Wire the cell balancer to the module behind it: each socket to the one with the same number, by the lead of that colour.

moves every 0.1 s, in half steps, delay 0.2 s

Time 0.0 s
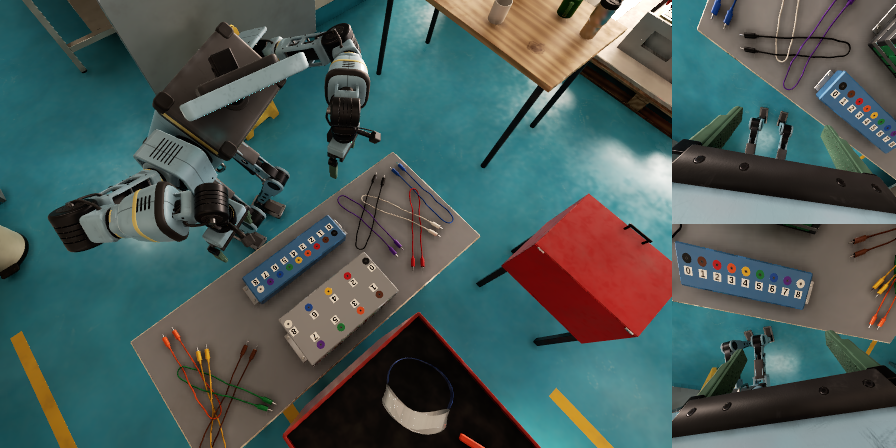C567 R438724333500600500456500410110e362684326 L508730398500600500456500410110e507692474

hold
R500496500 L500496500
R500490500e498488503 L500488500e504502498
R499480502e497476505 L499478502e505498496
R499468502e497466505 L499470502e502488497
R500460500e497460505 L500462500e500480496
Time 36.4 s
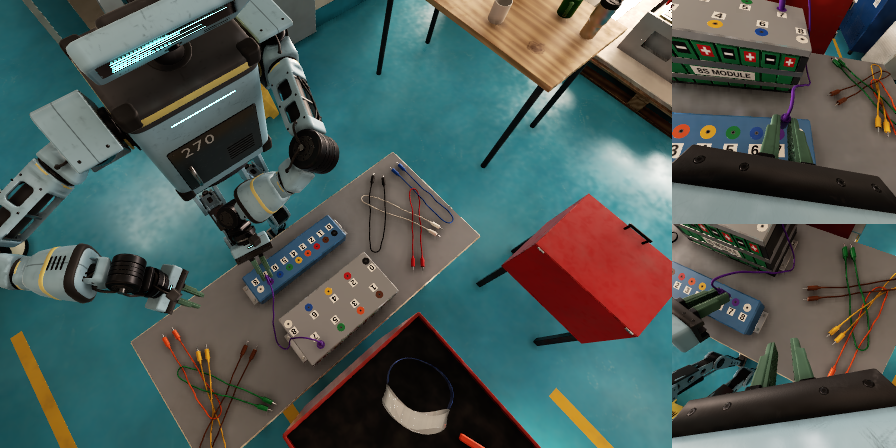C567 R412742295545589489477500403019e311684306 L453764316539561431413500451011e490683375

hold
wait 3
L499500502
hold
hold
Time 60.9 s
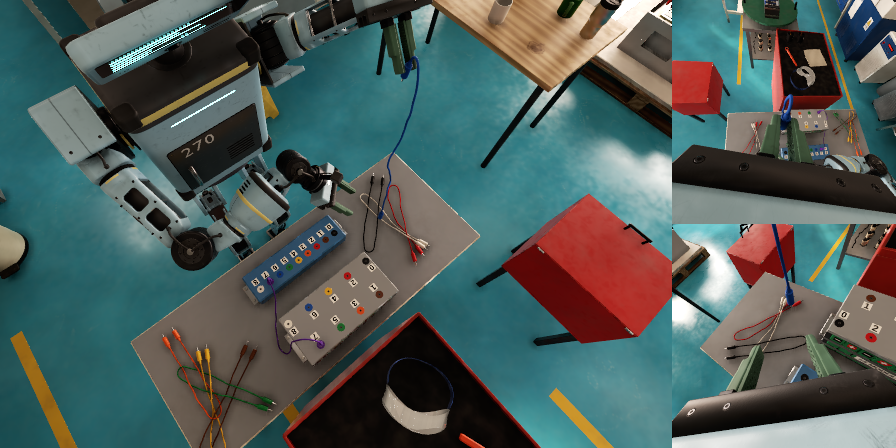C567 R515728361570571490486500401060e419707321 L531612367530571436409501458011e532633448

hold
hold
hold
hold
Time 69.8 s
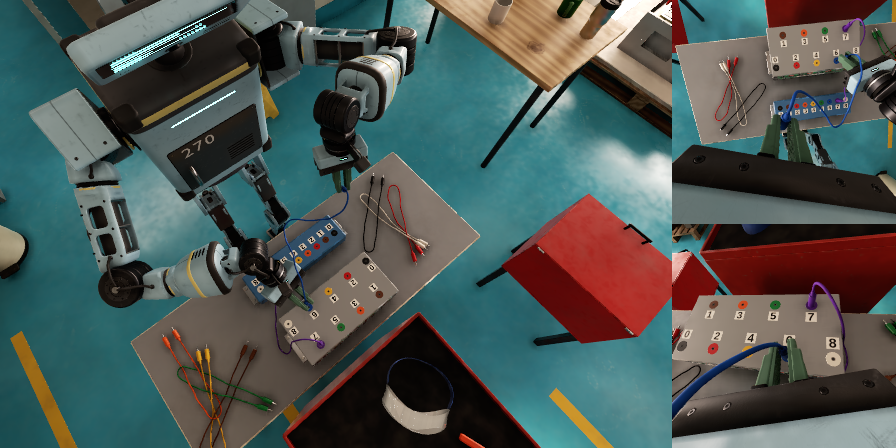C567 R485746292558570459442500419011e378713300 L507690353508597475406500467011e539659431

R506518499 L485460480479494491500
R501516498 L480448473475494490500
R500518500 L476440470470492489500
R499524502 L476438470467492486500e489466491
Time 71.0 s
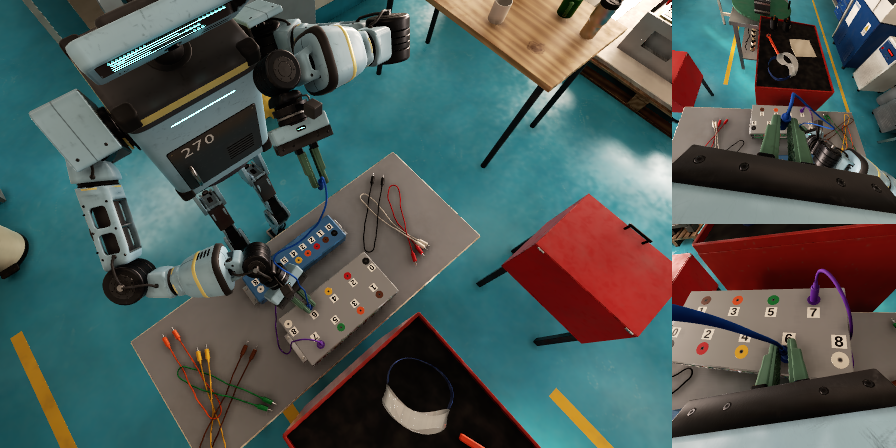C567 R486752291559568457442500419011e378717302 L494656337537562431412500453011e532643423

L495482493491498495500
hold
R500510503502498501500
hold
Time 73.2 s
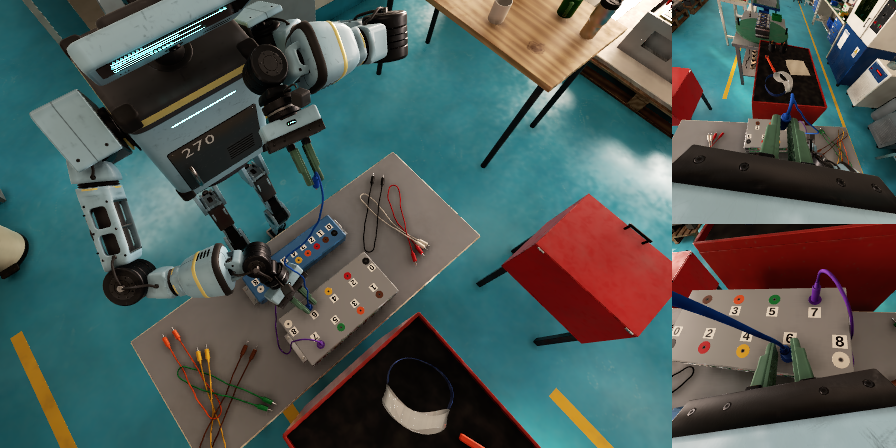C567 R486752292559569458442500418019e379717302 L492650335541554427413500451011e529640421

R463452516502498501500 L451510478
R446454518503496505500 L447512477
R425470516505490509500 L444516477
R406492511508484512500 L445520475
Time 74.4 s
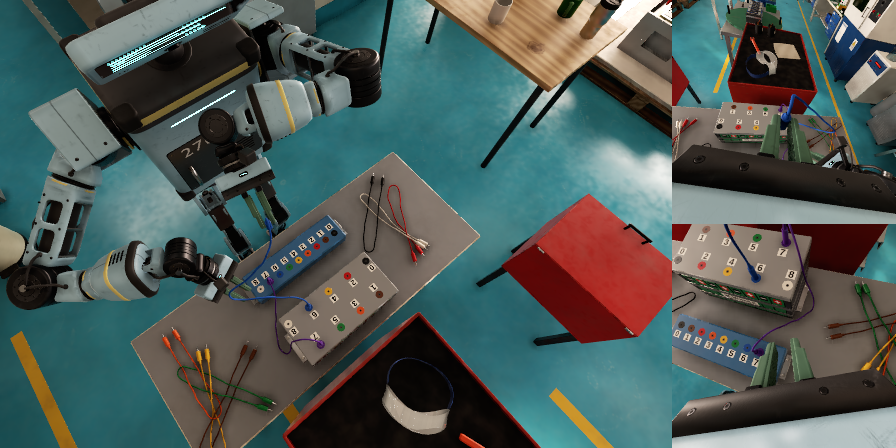C567 R443741299553582478463499407019e336699296 L467675323541554427413500451011e514646395

R439500504504490508500 L488626493
R461502504502492507500 L489626494
R479502501 L490624497
L489622501e472548477
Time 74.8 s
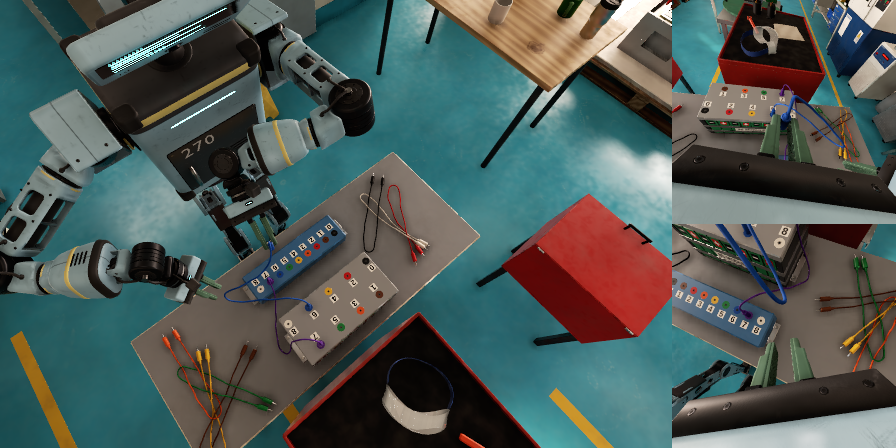C567 R422742301546588488475500403019e320690301 L463707321542554427413500451011e512661387

L491614505e471542479
L492608506
L494606508
L495594506
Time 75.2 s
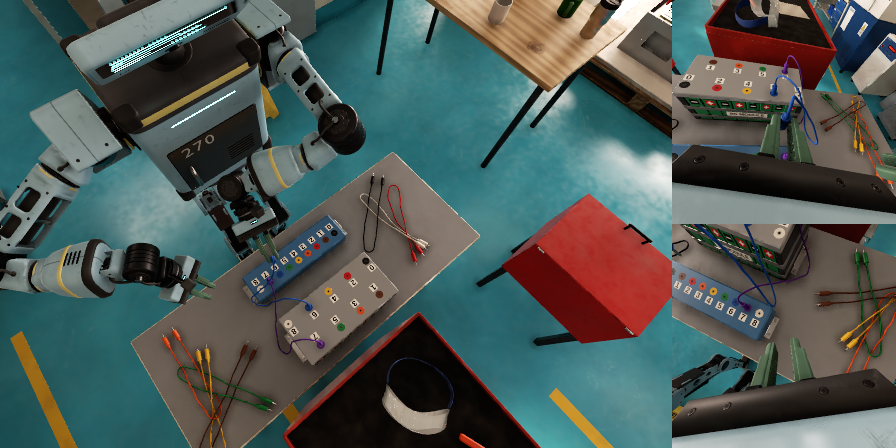C567 R419742301545589489477500403019e318688302 L461733321542554426413500451011e506673382

L499582504
L499572502
L499558502
L500546500
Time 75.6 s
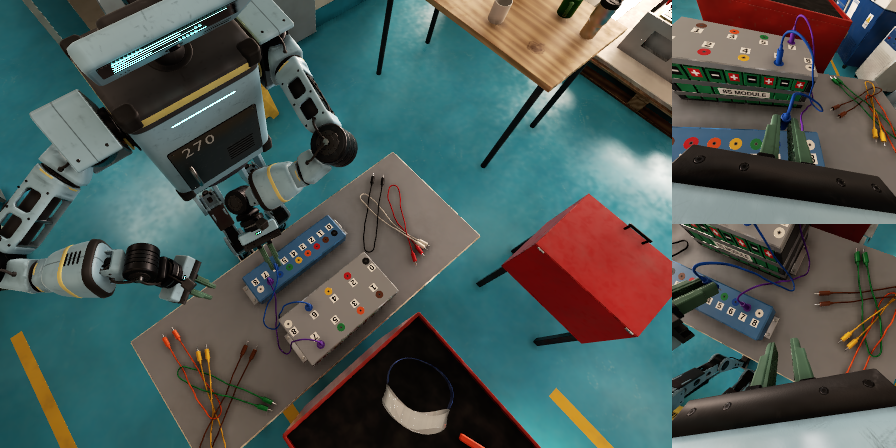C567 R419742301545589489477500403019e318688302 L460755322541554427413500451011e502686381

L500526500e488508498
L500510500
L500502500
hold
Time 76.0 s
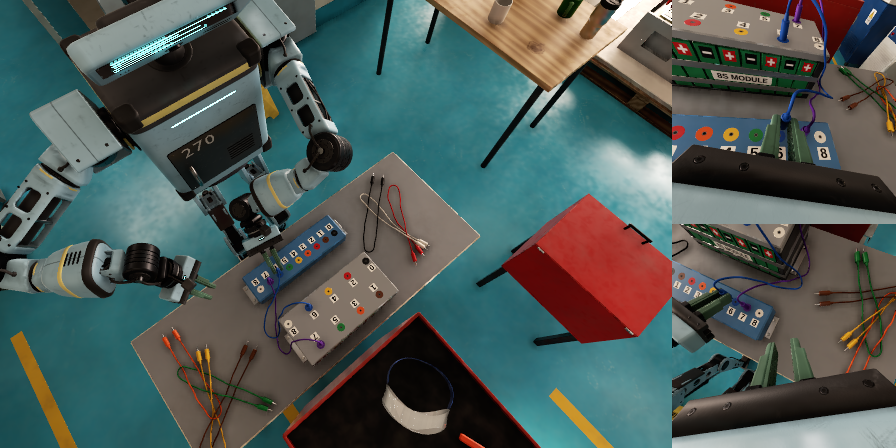C567 R419742301545589489477500403019e318688302 L460765322541554427413500451011e499692381

hold
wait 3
L499498502
hold
hold
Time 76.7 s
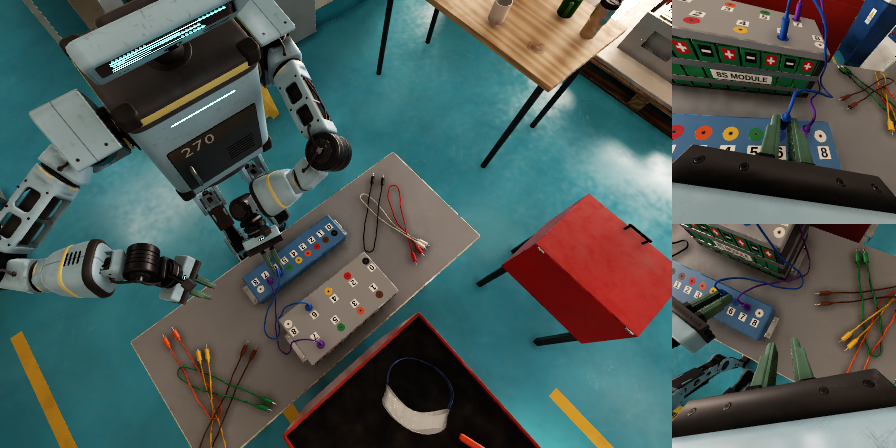C567 R419742301545589489477500403019e318688302 L460765322541554427413500451011e499692381

hold
R491506495502502507500 L499510502504500501500
R483512489503506513504 L497520503507500504500
R477518481506510518500 L499520502
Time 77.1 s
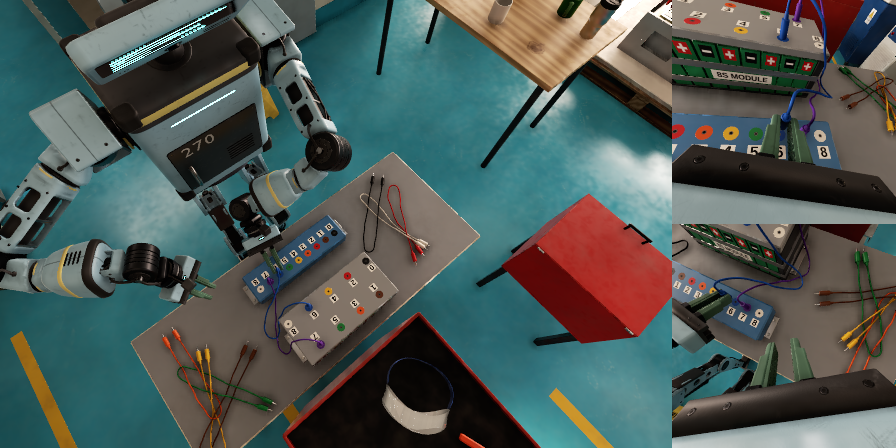C567 R419742301544589489477500403019e318688302 L460765322541554427413500451011e499692381

R468524476508514525504 L500518500
R457532470510518532500 L500520500
R451536465512522539505 L499524502
R447540461515524541500 L499528502e488512495
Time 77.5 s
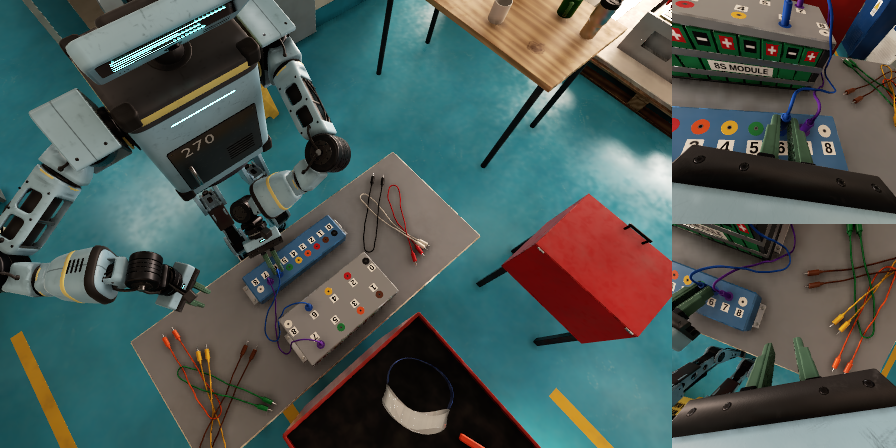C567 R413746296529595491468500405027e320689301 L460769322541557428413500451011e498693381

R445540460518524541504 L499530502e487508494
R443538459521526541500
R445534460522524539505
R445536463525524539500 L499514502
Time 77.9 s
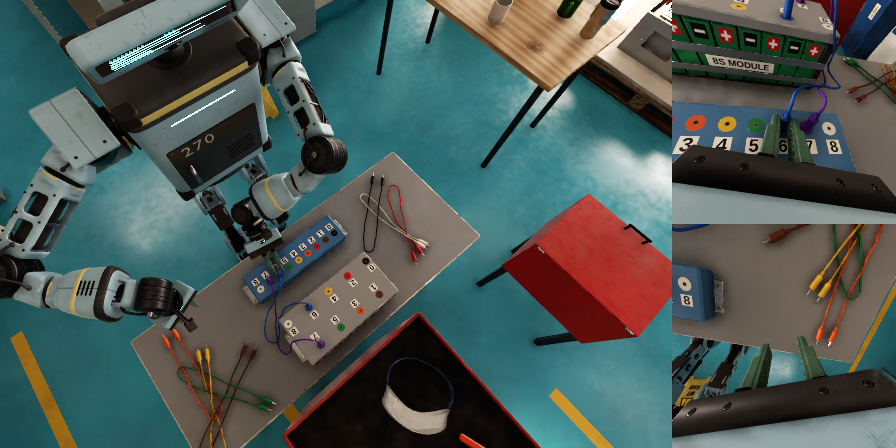C567 R401755288498600501451500413036e326692299 L460772322542555427413500450011e496695380

R448534462526524537504 L499510502
R448532462528524536500
R450532464528524536504
R453530466527524533500
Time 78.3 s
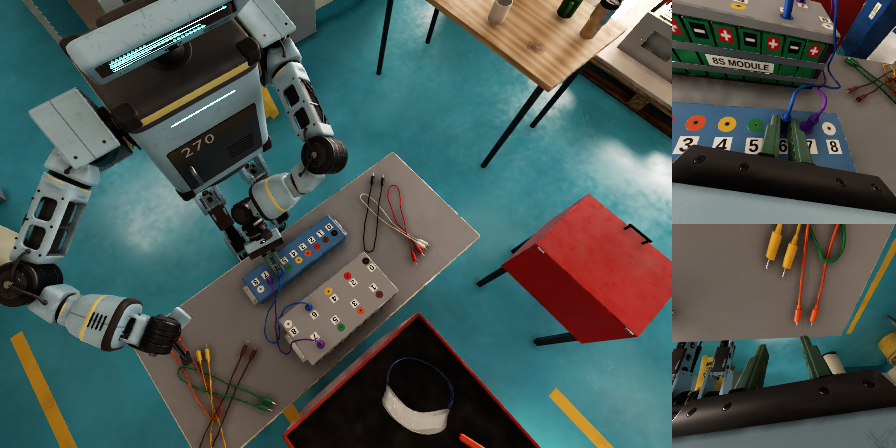C567 R389763280472593524436501423045e334696296 L460772322541555428413500450011e496695380

R457526470527522527500e559516491
R465524474523518522500e559510491
R472522477519514518500e558510493
R483530486511508512500e544514497
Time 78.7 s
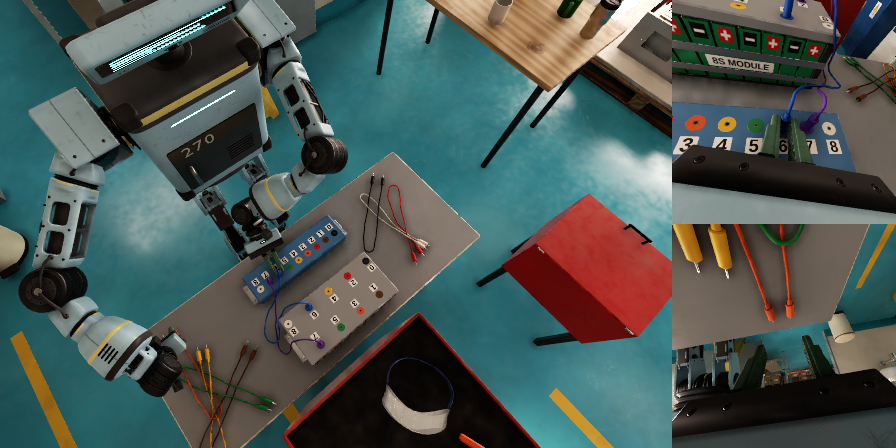C567 R380769275460579546425500434049e345701295 L460772322541556428413500451011e496695380

R494532492503504503503e526514503
R498522496
R498508499
R500506500
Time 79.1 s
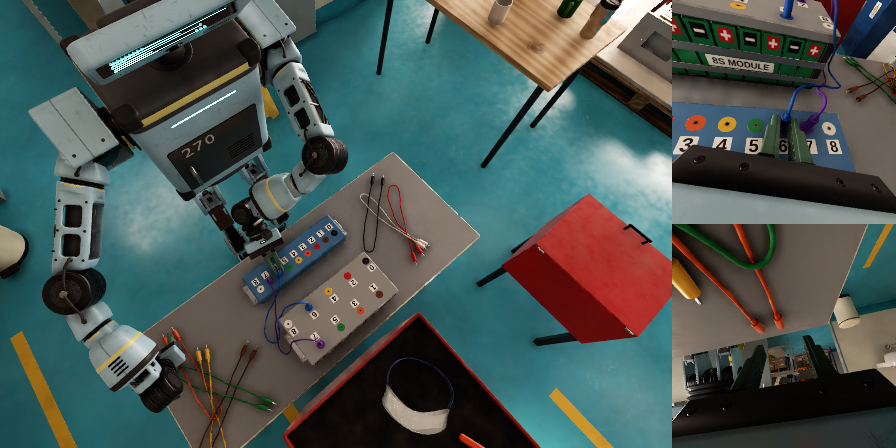C567 R376775272458570557420500440052e355704294 L460772322541556428413500451011e496695380

hold
hold
hold
hold
hold
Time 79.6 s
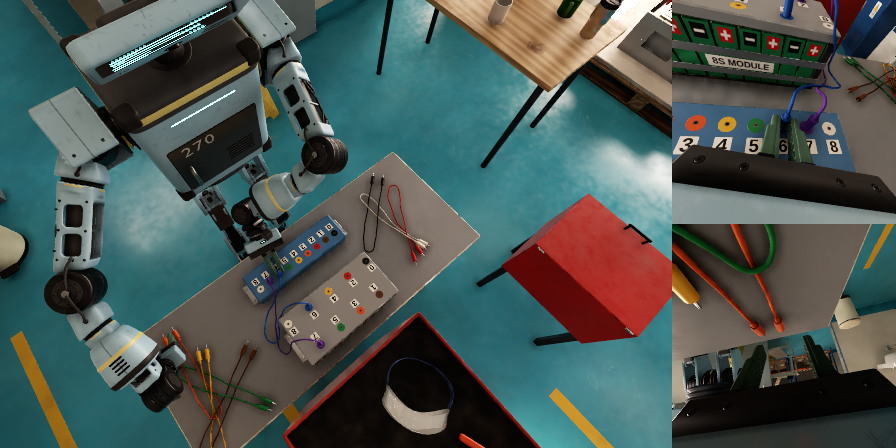C567 R376776272458571557420500440052e356704294 L460772322541556428413500451011e496695380

R500514503499500502472 L499504502
R498526506 L499500502
R498528506
R499524502
R500524500
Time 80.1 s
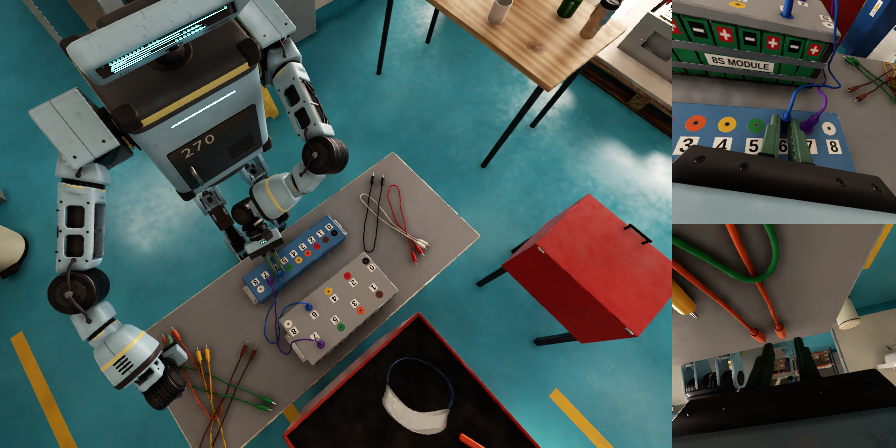C567 R375780272457571556420499440024e356705295 L460772322541556428413500451011e497694380

R500520500500500500476 L497500503502500501510
R499512502 L497500503502500501508
R499506502
hold
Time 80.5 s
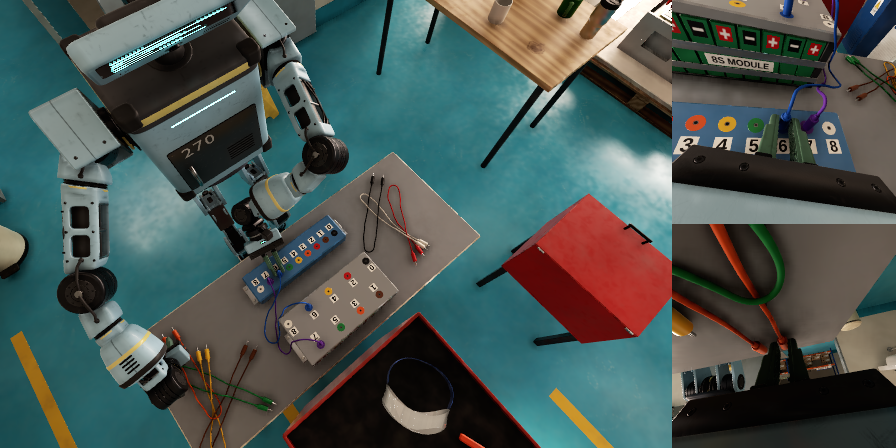C567 R375784272457571557420500440012e359708296 L460772323540557428413500451021e497694380

R499502502 L500500500
R499486502 L496488505
R499462502 L492474509
R500434500 L490466512
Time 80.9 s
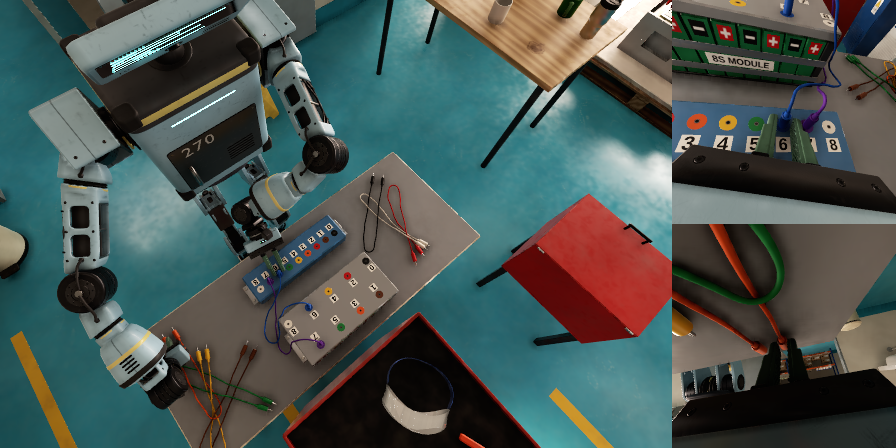C567 R375784272457571556420499440011e359708296 L459772323540557429413500451019e497694380

R500416500e463452485 L488464511500502500503
R502402501e461432481 L486458507501504498500
R504390501498500499500e461418481 L483452502503506500505
R513390503492498494500e459412487 L479454488503512503500
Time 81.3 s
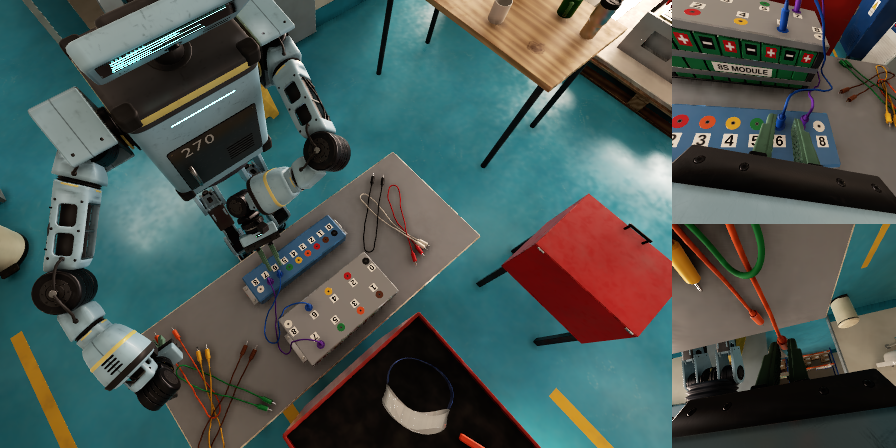C567 R376771272457571556420499440011e352701294 L457765325540557428413500451022e498690380

R523392506483496486500e457412496 L477452471503518503506
R538400511475494480500e453432503 L477456465506520502500
R548402511470492473500e454448509 L475454461507520504506
R552406512469492472500e460458511 L475458458507522504500
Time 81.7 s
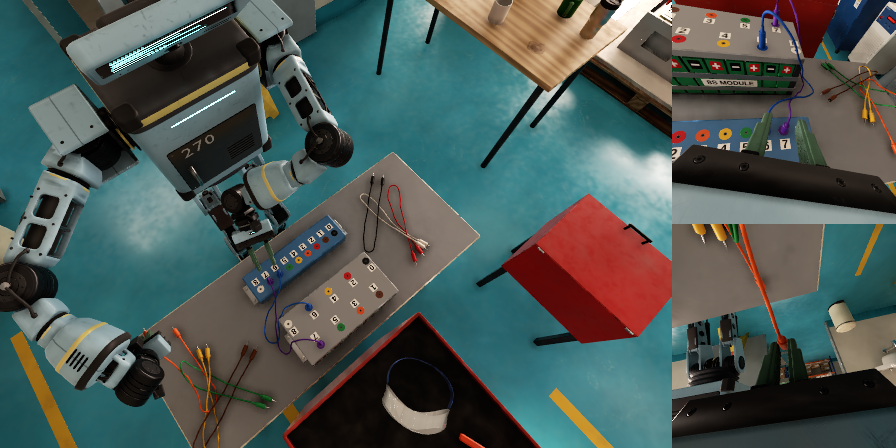C567 R380744273462579547422499438011e342682291 L453753322531560426408500461033e499682379

R555398509467492470500 L476450457506522502506
R555400512467492470500 L475456461506522502500
R555400512466490469500 L473454460506522502506
R556398510467490468500 L476454460507520501500
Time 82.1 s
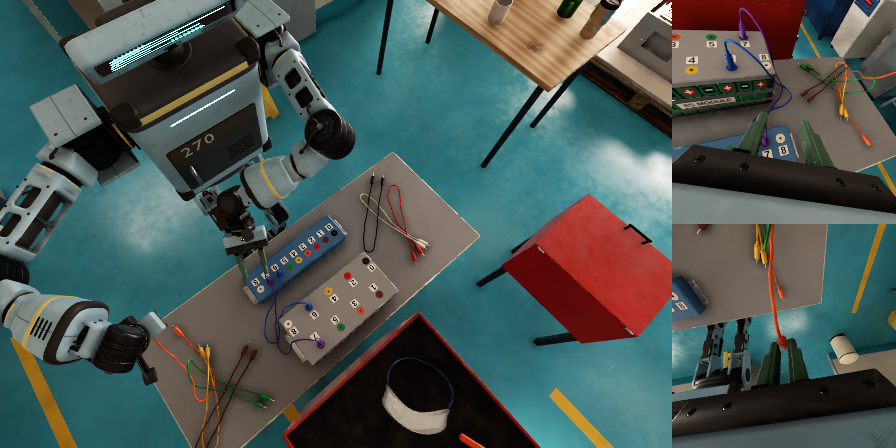C567 R391723276479595523426500433011e334672293 L447743313518564425403500476045e500671379

R556398510470490467500 L476456462507520501504
R556396510470490467500 L478460467506520502500
R558396511470490467500e500464503 L482466472504516501500
R559394513471492466500 L486472476504514501500
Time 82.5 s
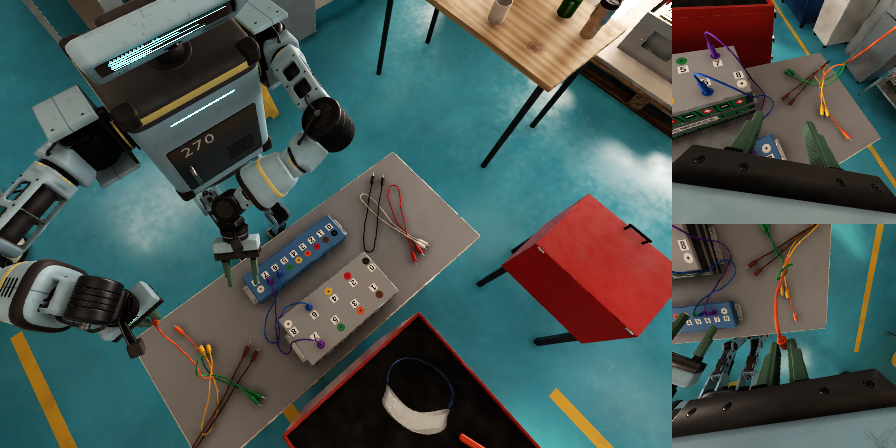C567 R404700278502600498431500428011e330666294 L442734304506568427400500492055e499663379

R558392514471492466500 L488478480504512501504
R557390513471490466500 L490478484503508500500
R558392511471490466500 L490488490501506498500
R557390513472490464500 L495494493
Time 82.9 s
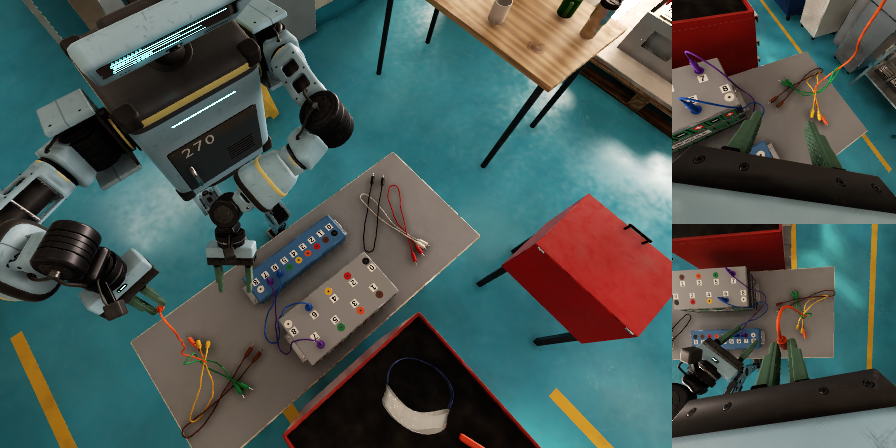C567 R416676281527593477435500424011e332658295 L439728299499570429400500502059e498658379

R552390512475490467500e516468503 L500498497502502501500
R541388510480494473500e519460505 L501498498
R529386509485496480500e526454506 L500500500500500500500
R519390505492498488500
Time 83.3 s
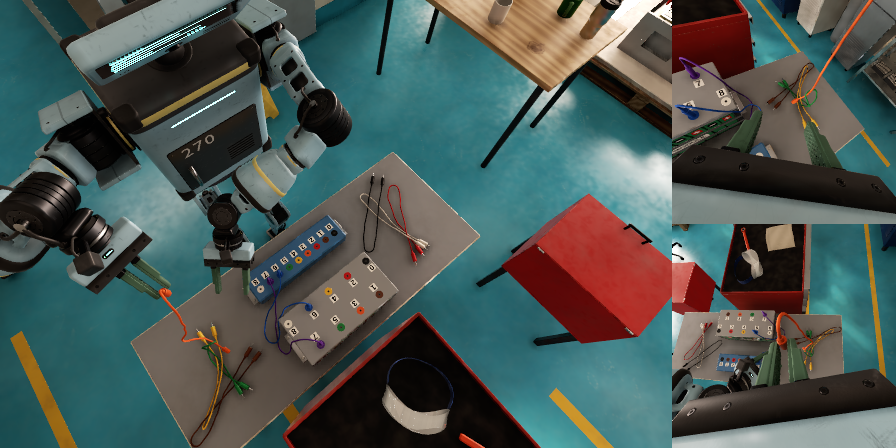C567 R428652283551578462441500419011e336652295 L438726298497571430400500504059e497656379

R509394502497498495500
R503392500
R502404501
R502424501
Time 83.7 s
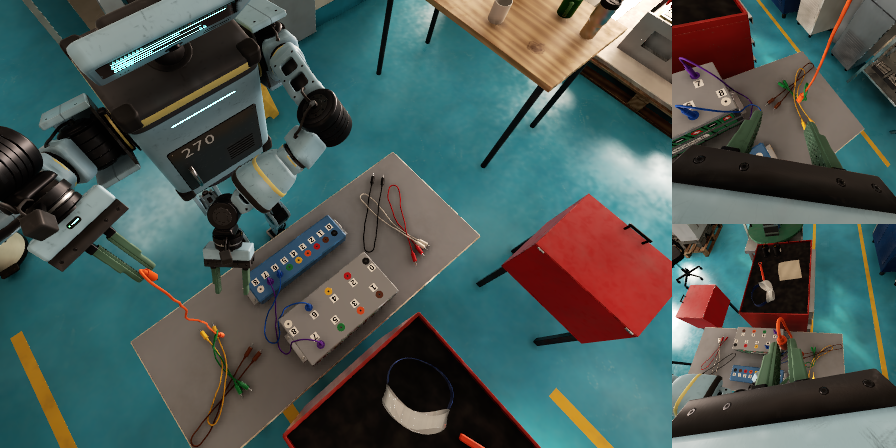C567 R431630284557571460442500418011e343641296 L437726298497571429400500504059e497656379

R500446500
R498472499498502499500
hold
hold
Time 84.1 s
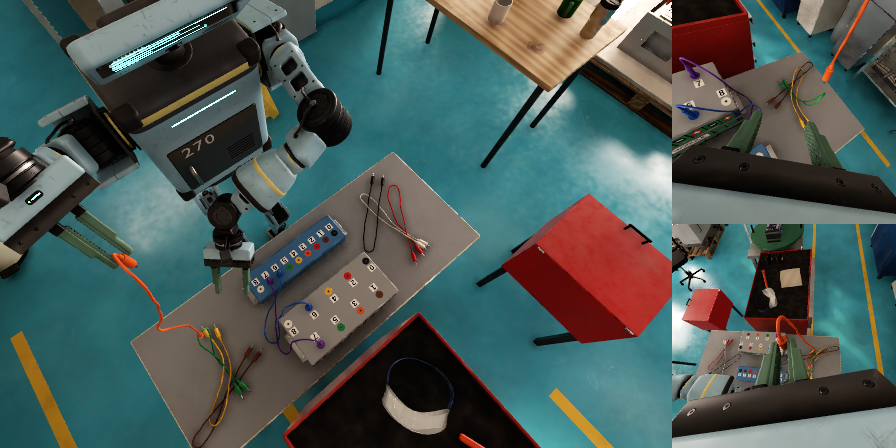C567 R431613285557571460443500418011e350632299 L438726298497571429400500504059e497656379

hold
hold
hold
hold
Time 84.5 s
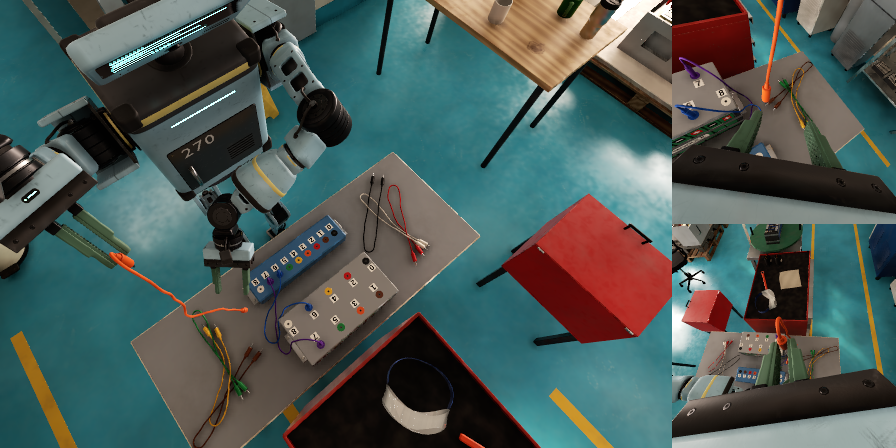C567 R431613285557571459442500418011e351632299 L437726298497571429400500504059e497656379

hold
hold
hold
hold
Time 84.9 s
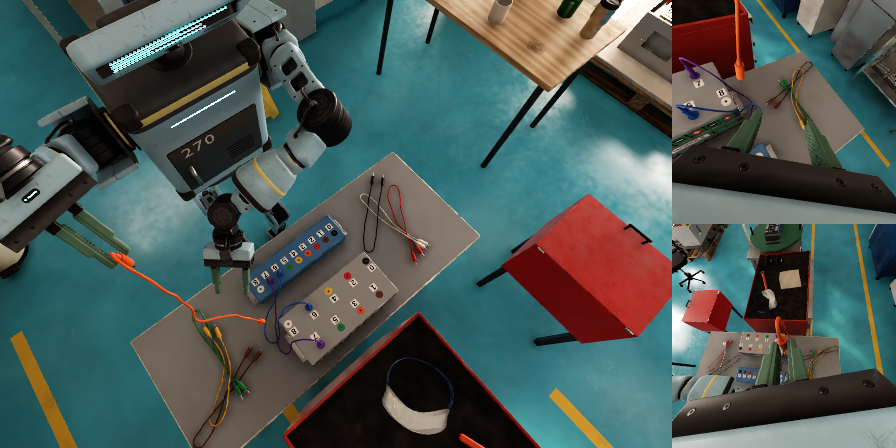C567 R431613285557571459442500418011e351632299 L438726298497571429400500504059e497656379

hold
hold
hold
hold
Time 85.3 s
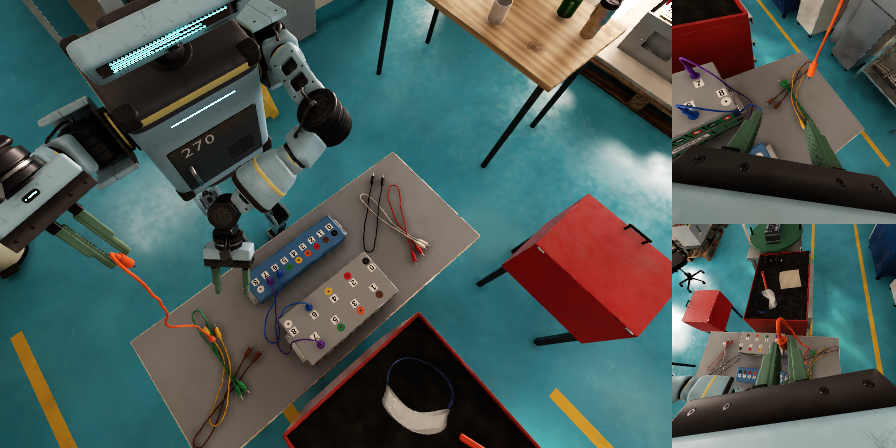C567 R431613285557571459442500418011e351632299 L438726298497571429400500504059e497656379

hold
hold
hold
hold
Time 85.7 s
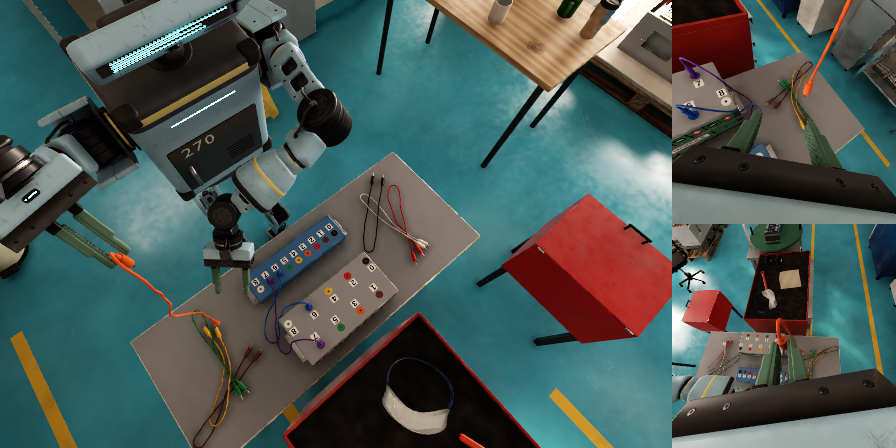C567 R431613284557571459442500418011e351632299 L438726298497571429400500504059e497656379

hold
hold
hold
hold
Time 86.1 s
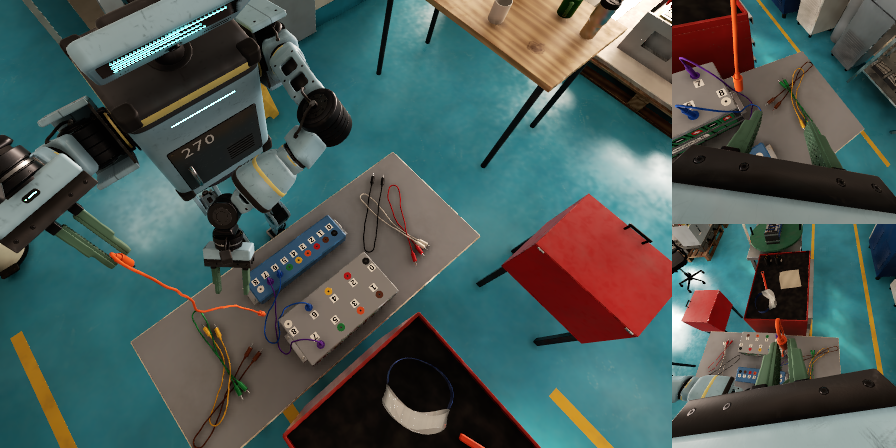C567 R431613284557571459442500418011e351632299 L438726298497571429400500504059e497656379

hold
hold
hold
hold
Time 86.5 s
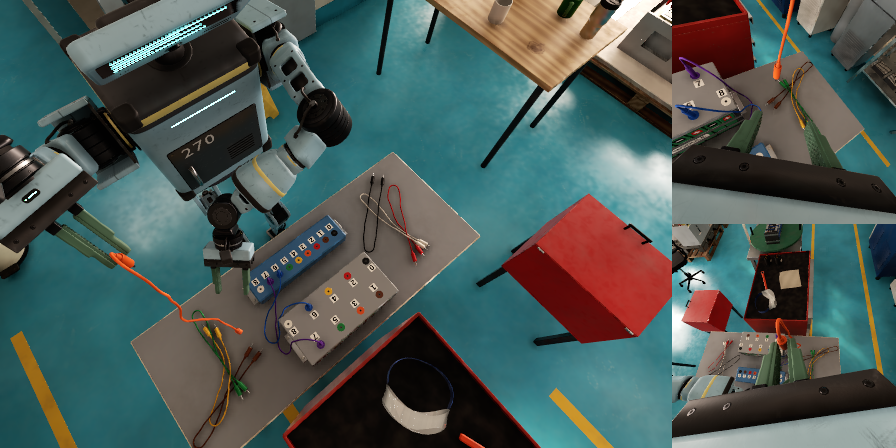C567 R431613284557571459442500418011e351632299 L438726298497571429400500504059e497656379

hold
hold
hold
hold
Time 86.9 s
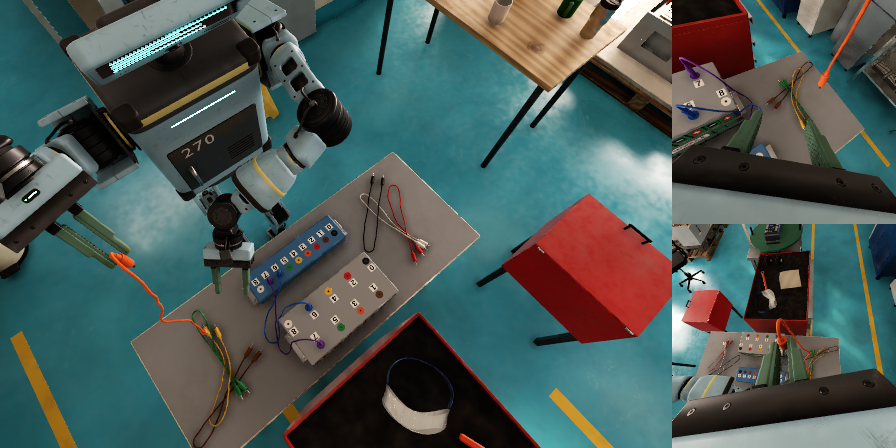C567 R431613285557571459442500418011e351632299 L438726298497571429400500504059e497656379

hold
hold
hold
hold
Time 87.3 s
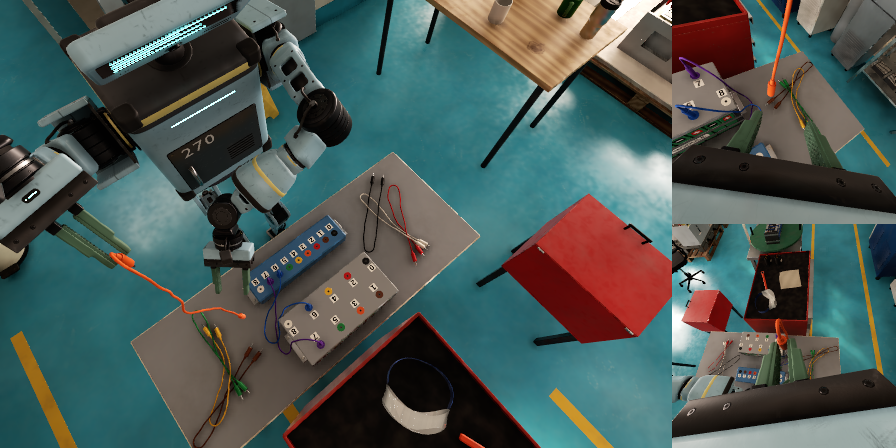C567 R431613285557571459442500418011e351632299 L438726298497571429400500504059e497656379

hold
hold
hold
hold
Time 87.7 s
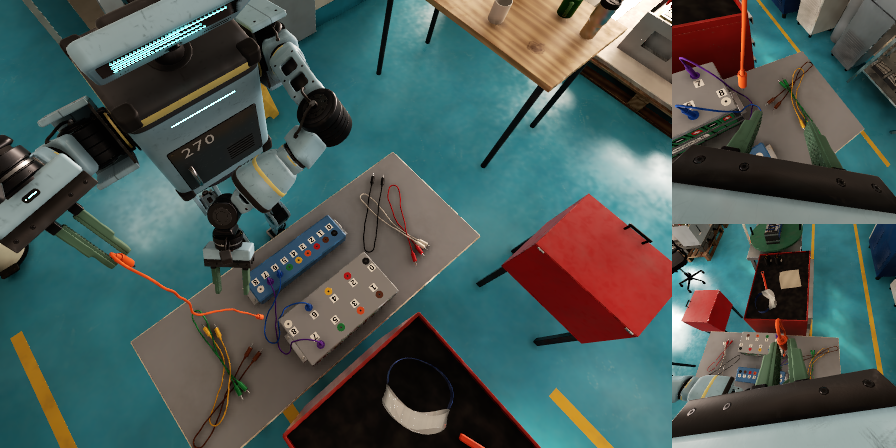C567 R431613285557571459442500418011e351632299 L438726298497571429400500504059e497656379

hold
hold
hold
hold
